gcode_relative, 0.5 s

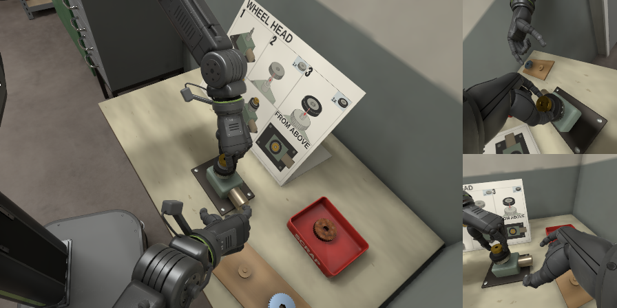R 464 -169 944, 9 70 -71, 99 -13 0, 45, tips 12 -1 105, 13 79 105, 5 36 62, -9 34 55, -18 33 50. L 500 -39 915, 1 2 -100, -6 100 2, 21, tips 15 -16 105, 13 -62 106, 5 -38 53, -8 -36 47, -18 -35 43. Base. Camera 374 -377 1458, 21 53 -82, 96 -25 9

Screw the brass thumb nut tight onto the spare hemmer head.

T1 G91 G1 X0.0 Y-0.3 Z-0.1
T2 G91 G1 X-0.2 Y-1.0 Z-0.3 A0.1 B0.3 C14.0 S21.1
T2 M100 (thumb) -2.4 -0.5 0.0
T2 M100 (index) -1.0 0.0 0.0
T2 M100 (middle) 0.0 0.6 8.2
T2 M100 (ring) 0.2 1.6 6.6
T2 M100 (little) -0.5 1.1 3.8
